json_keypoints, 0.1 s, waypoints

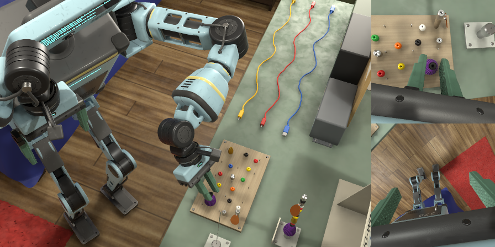R 439 -164 407, 0 0 -100, 0 -100 0, 110. L 599 119 63, 56 9 -82, 17 -99 0, 22. Base. Camera 982 -297 1142, -45 38 -81, 66 75 -1
{"right": {"points": [438.7, -164.1, 527.5, 438.8, -99.1, 407.5, 438.8, -229.1, 407.5]}, "left": {"points": [531.9, 107.7, 161.7, 602.8, 98.5, 63.1, 595.9, 139.5, 63.0]}, "base": [0.0, 0.0, 0.000]}

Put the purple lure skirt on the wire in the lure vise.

{"right": {"points": [438.7, -164.0, 527.5, 438.8, -99.0, 407.5, 438.8, -229.0, 407.5]}, "left": {"points": [531.6, 107.5, 162.3, 602.1, 105.0, 64.2, 597.2, 133.0, 64.0]}, "base": [0.0, 0.5, 0.000]}
